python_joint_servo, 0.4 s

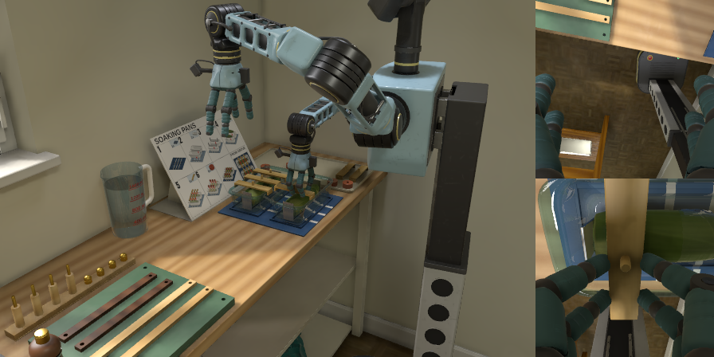R joints 65 36 -88 117 -115 88 -1, 360 -80 109, 0 0 -100, -14 -99 0, 21, tips 18 -18 130, 19 19 131, -19 18 131, -19 -19 130. L joints -4 125 26 104 129 -99 117, 385 341 465, 0 0 -100, 0 -100 0, 112, tips 19 66 131, 19 -66 131, -19 -66 131, -19 66 131. Torso joints 828. Base. Camera -126 1341 824, 35 -84 -41, -92 -38 -2
right.servo_j([1.131, 0.635, -1.543, 2.049, -1.999, 1.529, -0.015])
right.gripper.move(0.021)
right.move_thumb(0.018, -0.018, 0.130)
right.move_index(0.019, 0.019, 0.131)
right.move_middle(-0.019, 0.018, 0.131)
right.move_ring(-0.019, -0.019, 0.130)
left.servo_j([-0.065, 2.179, 0.459, 1.814, 2.259, -1.729, 2.037])
left.gripper.move(0.112)
left.move_thumb(0.019, 0.066, 0.131)
left.move_index(0.019, -0.066, 0.131)
left.move_middle(-0.019, -0.066, 0.131)
left.move_ring(-0.019, 0.066, 0.131)
torso.move(0.828)
base.move(0.000, 0.000, 0.000)

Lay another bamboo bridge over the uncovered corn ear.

right.servo_j([1.103, 0.632, -1.574, 2.017, -2.039, 1.486, -0.056])
right.gripper.move(0.007)
right.move_thumb(0.018, 0.004, 0.120)
right.move_index(0.019, -0.017, 0.110)
right.move_middle(-0.019, -0.019, 0.109)
right.move_ring(-0.019, 0.017, 0.110)
